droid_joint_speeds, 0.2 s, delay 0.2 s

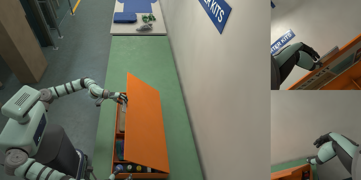R joints 79 31 30 80 62 -97 70, 711 -329 391, 56 70 -44, 82 -51 25, 44, tips 12 11 105, 18 68 106, 4 68 105. L joints 90 52 -41 98 49 -77 84, 695 111 358, 68 -19 -71, -72 1 -69, 14, tips 13 -26 105, 18 -52 105, 3 -53 105. Torso joints 159. Base. Camera 754 -571 1238, 1 67 -74, 100 -1 0

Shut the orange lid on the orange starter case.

[0.00, 0.00, 0.00, -0.01, 0.00, 0.00, 0.00, 0.45, 0.000, 0.000, 0.000, 0.000, 0.000, 0.000, 0.000, 0.000, 0.000, 0.01, -0.02, -0.01, -0.05, -0.01, 0.04, -0.03, 1.00, 0.000, 0.000, 0.000, 0.000, 0.000, 0.000, 0.000, 0.000, 0.000, 0.000, -0.015, 0.000, 0.00]
